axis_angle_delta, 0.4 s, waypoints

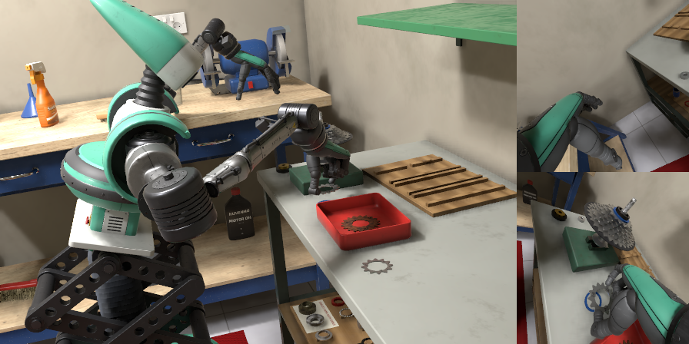R 466 -238 855, 0 -1 -100, 74 67 -1, 33, tips 15 14 109, 16 79 109, 6 44 63, -10 42 56, -22 42 51. L 452 298 985, 0 -1 -100, -100 0 0, 96, tips 15 12 123, 21 -106 124, 4 -106 125, -13 -107 122, -28 -104 102. Base. Camera 109 -1364 1315, 18 93 -32, 97 -22 -12

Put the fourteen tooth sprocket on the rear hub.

right position: 0.5 1.6 14.2; rotation: 0.27 0.47 0.84 1.8; gripper: 1.7; thumb: 0.0 0.9 -0.2; index: 0.1 -0.9 -0.2; middle: 0.0 0.0 0.0; ring: 0.0 0.0 0.0; little: 0.0 0.0 0.0
left position: 0.0 0.0 0.0
base: 0.0 0.0 0.0
